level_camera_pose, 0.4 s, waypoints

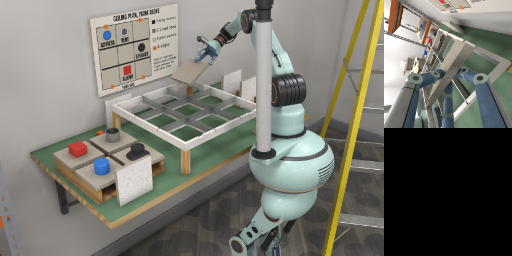R 32 642 1905, -64 48 -61, 38 88 29, 21, tips 0 -17 147, 17 10 147, -16 10 146. Base. Camera 891, 0 47 88, 100 0 0
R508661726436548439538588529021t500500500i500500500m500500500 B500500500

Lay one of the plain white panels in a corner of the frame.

R507668725435544438532590531006t500513494i494491496m506491496
